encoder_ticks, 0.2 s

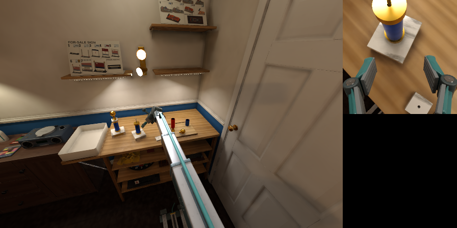R joints -5 96 169 169 26 -68 134, 938 173 170, 43 45 -78, 73 -68 1, 67. Torso joints 618. Camera 43 148 783, 84 -21 -50, -24 -97 0
1991,3145,169,169,2349,1278,3574,67,618

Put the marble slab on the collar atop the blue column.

2027,3139,179,179,2407,1175,3428,70,618
